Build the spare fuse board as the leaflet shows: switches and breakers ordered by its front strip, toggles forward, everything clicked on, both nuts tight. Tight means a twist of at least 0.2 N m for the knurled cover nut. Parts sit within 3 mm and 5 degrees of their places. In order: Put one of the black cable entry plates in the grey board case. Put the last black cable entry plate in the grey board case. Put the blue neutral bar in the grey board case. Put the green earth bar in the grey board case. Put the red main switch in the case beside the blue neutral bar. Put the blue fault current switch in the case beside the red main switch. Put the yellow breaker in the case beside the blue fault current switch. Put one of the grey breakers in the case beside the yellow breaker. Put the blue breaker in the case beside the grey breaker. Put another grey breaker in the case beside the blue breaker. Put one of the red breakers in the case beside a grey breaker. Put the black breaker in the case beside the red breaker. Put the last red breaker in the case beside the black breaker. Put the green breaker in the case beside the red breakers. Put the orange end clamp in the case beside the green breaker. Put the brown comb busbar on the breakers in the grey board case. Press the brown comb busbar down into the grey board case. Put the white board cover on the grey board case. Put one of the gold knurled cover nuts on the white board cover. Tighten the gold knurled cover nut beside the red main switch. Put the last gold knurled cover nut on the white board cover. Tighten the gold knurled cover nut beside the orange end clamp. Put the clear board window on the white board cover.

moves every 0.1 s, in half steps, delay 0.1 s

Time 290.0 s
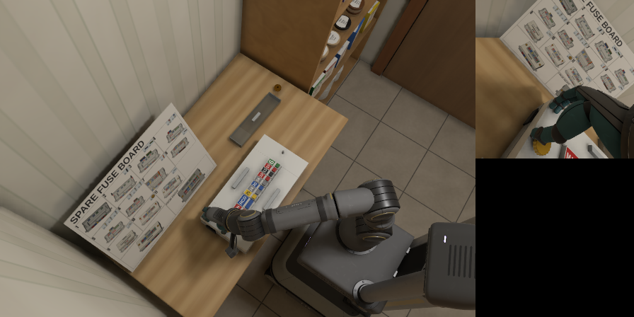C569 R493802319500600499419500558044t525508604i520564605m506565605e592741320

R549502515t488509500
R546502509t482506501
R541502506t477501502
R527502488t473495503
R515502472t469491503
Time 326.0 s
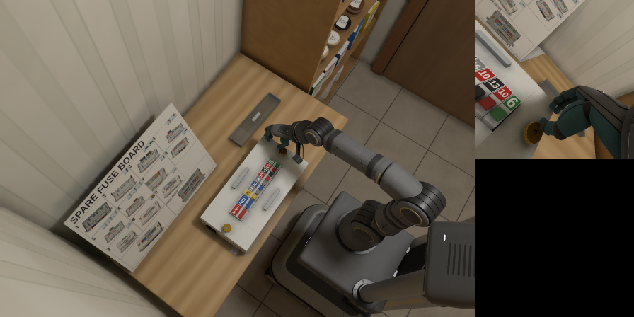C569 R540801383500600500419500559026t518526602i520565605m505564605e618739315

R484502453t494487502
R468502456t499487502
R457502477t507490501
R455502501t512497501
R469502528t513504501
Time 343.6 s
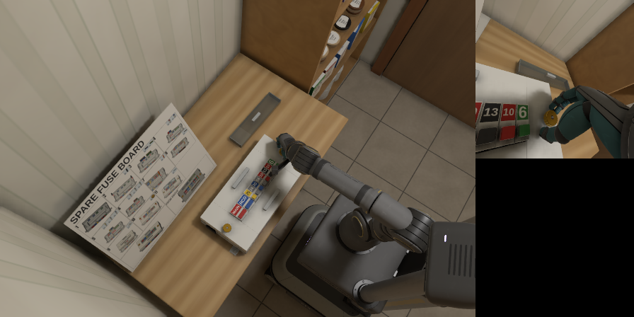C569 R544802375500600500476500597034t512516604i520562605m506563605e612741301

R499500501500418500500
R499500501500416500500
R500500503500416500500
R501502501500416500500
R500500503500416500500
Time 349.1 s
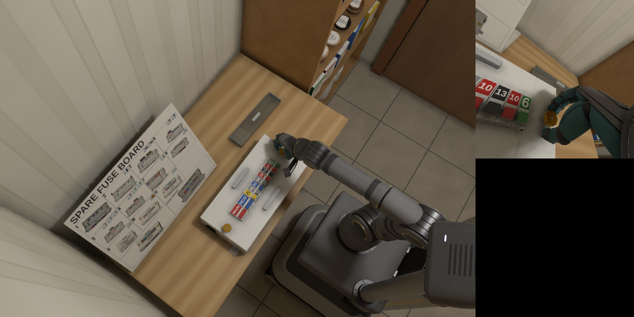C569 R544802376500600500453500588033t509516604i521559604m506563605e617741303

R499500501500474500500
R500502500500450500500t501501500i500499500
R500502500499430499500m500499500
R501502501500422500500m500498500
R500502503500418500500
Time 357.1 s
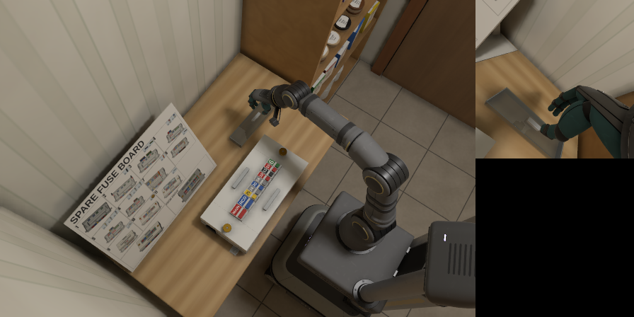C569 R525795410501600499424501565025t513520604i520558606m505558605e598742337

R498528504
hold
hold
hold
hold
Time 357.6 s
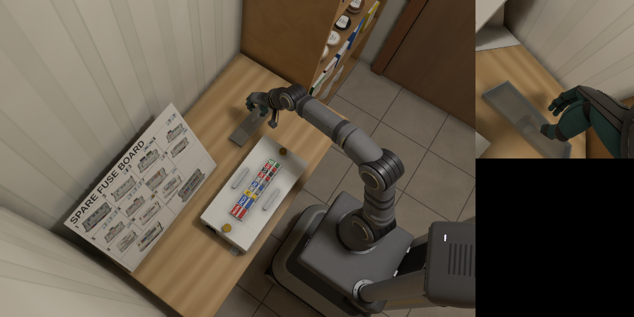C569 R524802411501600500422501563025t513520604i520558606m505558605e597742339

R500522503
R500544503500500503500
R500560503
R500558503
R500542500
hold
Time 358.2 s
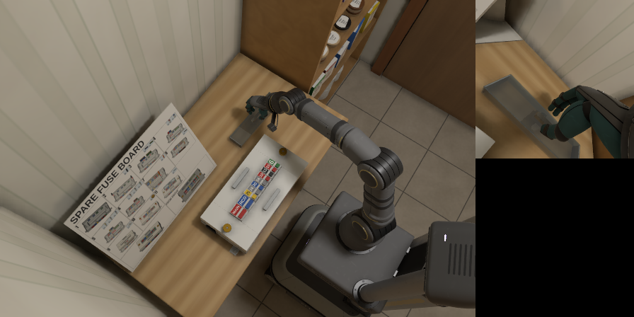C569 R524809412500600500422500563025t513520604i520559606m505558605e596743340

hold
hold
hold
Rt500505500i500494500m500495500
hold
Ri500494500m500495500
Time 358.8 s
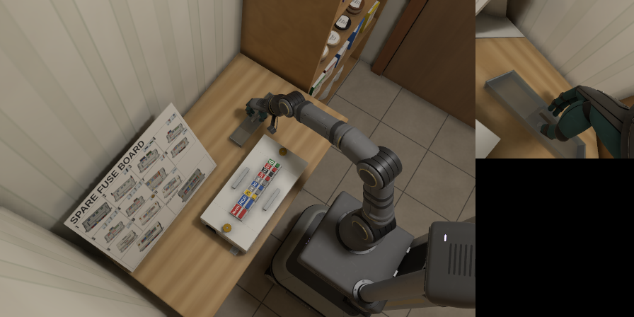C569 R524812412499600500422499563021t513522605i520556606m505555605e596743341

Rt500505500i500493500m500495500
Rt500505500i500493500m500495500
Ri500492499m500495500
Rt500505500i500492499m500494500
Rt500505500i500492499m500494500
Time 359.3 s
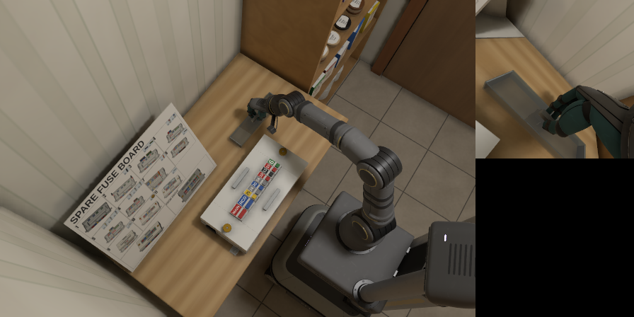C569 R524812412499600500422499563009t513528605i520549606m505549606e596743341

Rt500501499i500498499m500498499
Rt501506498i499496498m500497498
Rt501512496i498495497m499496497
Rt502515495i498492497m499494497
R501486501
R500456503i498492497
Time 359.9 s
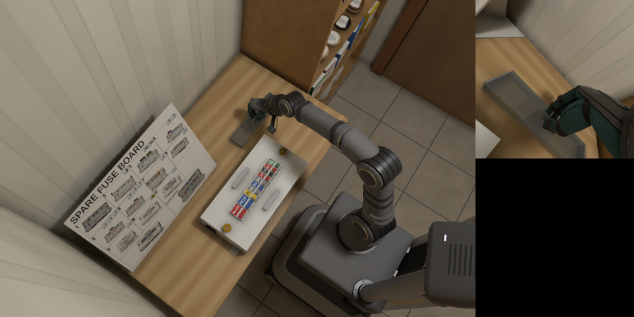C569 R524812412499600500422500563006t513529604i521547605m505547605e596743341

R500420503
R500388500
R500374489499498499500
R499374469
R497396438497498497500
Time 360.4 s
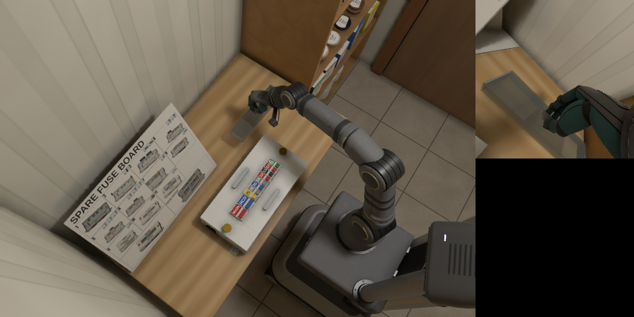C569 R524798411500600500422500562005t513529604i520546606m505547605e597742338

R497426405497498494500
R495456379497498494500
R494476367497498494500
R493490360496498496500
R492496358495496494500
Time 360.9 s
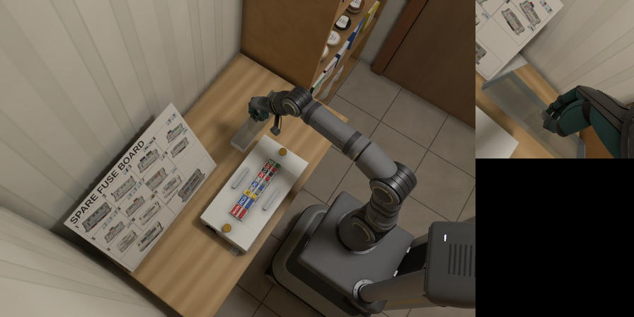C569 R524783394502600499421503561005t513529604i520546605m505547605e603739328

R493500357495496494500
R495500358495496494500
R493506360e534502445
R495514361496498496500
R495526377496498496500
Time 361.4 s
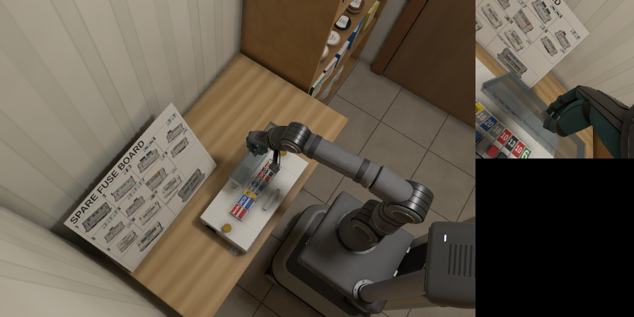C569 R522783363505600496420507559005t513529604i520546605m505547605e612739314

R496540404496496496500
R496542436496498496500
R499530466
hold
hold
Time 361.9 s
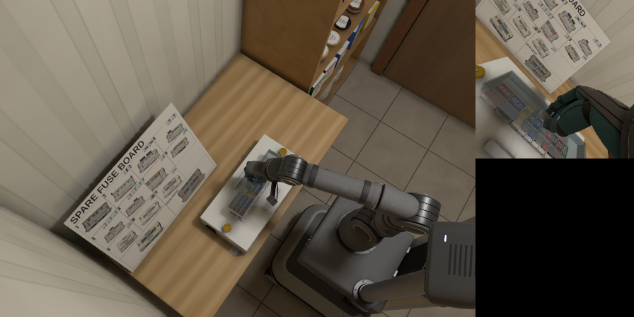C569 R521789347508600494419510558005t513529604i520546605m505547605e614739310

hold
hold
R496506504499502499500
R494512505499504499500
R493516507
R497518506
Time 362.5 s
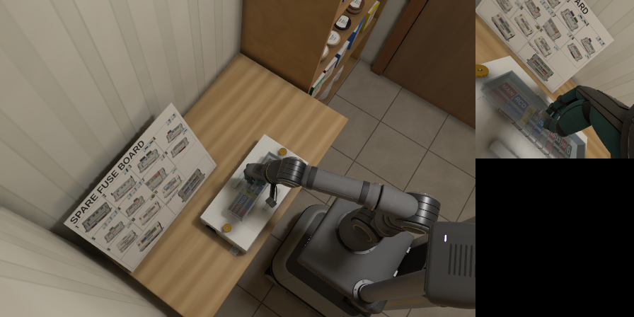C569 R521791346509599493420511559005t513529604i520546605m505547605e614739311

R498514504
R501512501
R506508497
R509504495
R510502493504500507500
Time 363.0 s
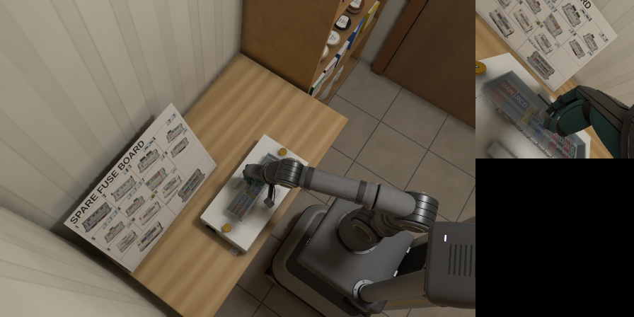C569 R521793347509599493420511560005t513529604i520546605m505547605e613739311

R509504495507500513500
R507508496509500516500
R504510499511500515500
R503512500508500512500
R501512501
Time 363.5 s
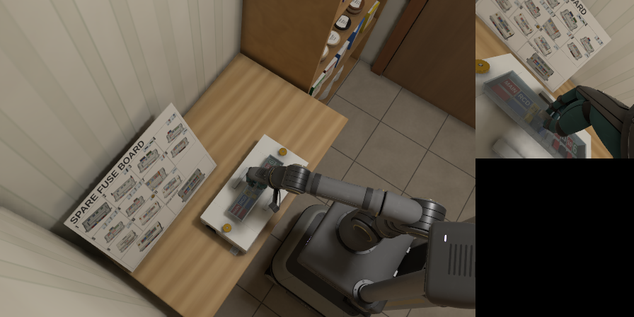C569 R522795345502600498420503560005t513529604i520546606m505547605e617740307

hold
R500506503
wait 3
R499508501t501516495i498491497m500493497
R499514501t501516494
R500518503
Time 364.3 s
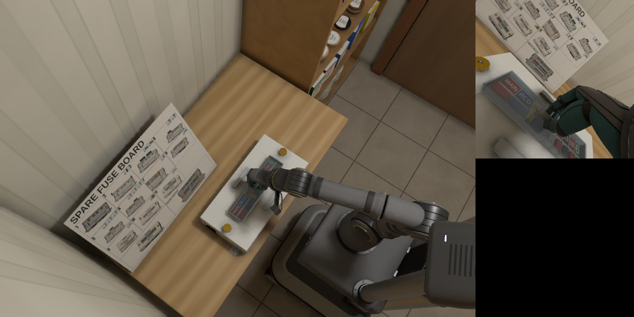C569 R522796345499600500420499560005t513529604i520546605m505547605e619741306

R500522503
hold
hold
R499506501
R499494501500500497500
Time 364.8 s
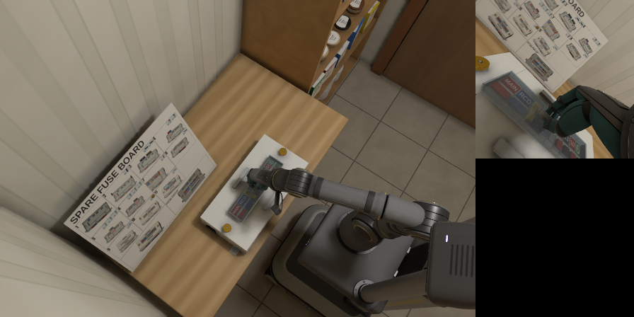C569 R522797346498600500420498560005t512529604i520546606m506546605e618740306

R499492501
hold
R500492500
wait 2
Rt502513496i498493497m499494497
Rt501504499i499498499m500498499
Rt500499500i500501500m500501500
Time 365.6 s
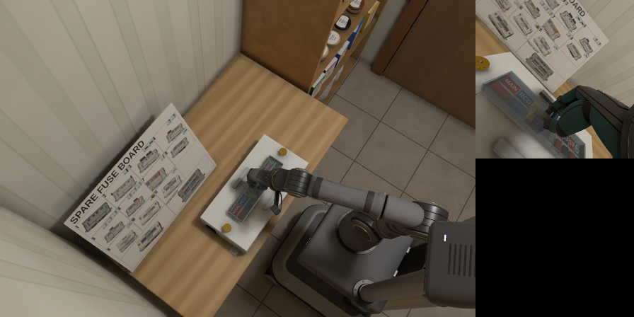C569 R522796346499600500420499560005t512529604i521546606m505547605e619741306

Rt500499500i500501500
Rt500498500i500502500m500502500
R500500503t500498500i500502500m500502500
Rt500495500i500507500m500507500
Rt500492500i500511500m500510500
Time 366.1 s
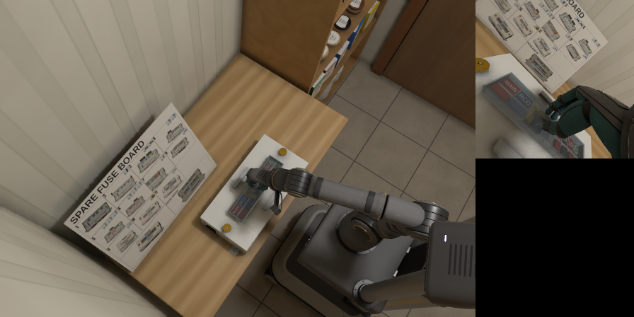C569 R522795345499600500420499560013t512525605i521550606m506551606e619741306

Rt501495500i500509500
hold
hold
hold
R500496503
R500478503
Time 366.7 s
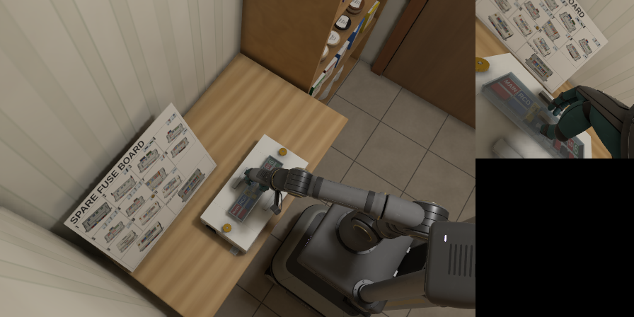C569 R522795346499600500420499560026t513520605i521559606m506559606e619741306

R501454501
R503426500
R506404497
R513392491
R522392485
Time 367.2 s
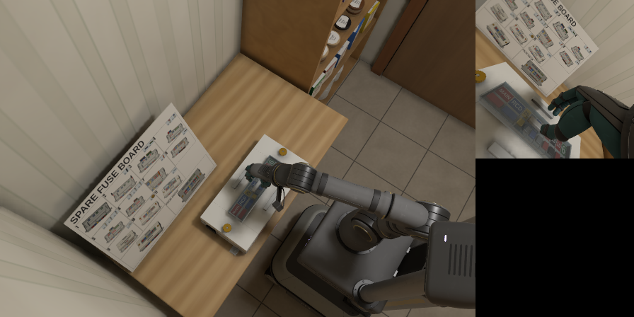C569 R523784345499600500420499560027t513520605i521559606m506559606e619741306

R525402483
R525418483
R519444488
hold
hold
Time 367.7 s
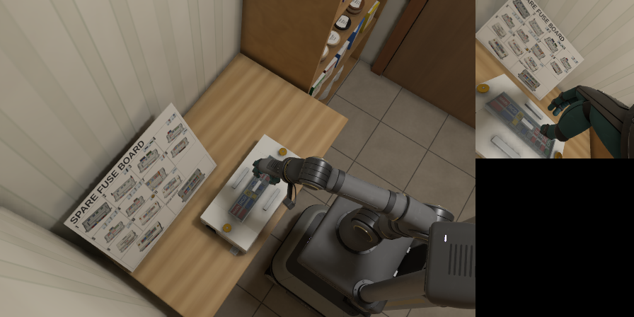C569 R527767342499600500420499560027t513520605i521559606m506559606e622741304

hold
hold
hold
hold
hold
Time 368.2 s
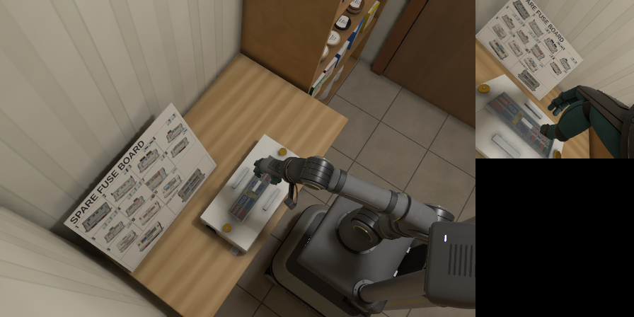C569 R527767342499600500420499560027t513520605i521559606m506559606e622741304

hold
hold
hold
hold
hold
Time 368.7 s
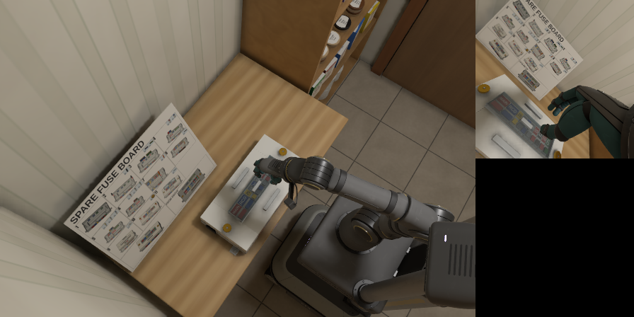C569 R527767342499600500420499560027t513520605i521559606m506559606e622741304

done
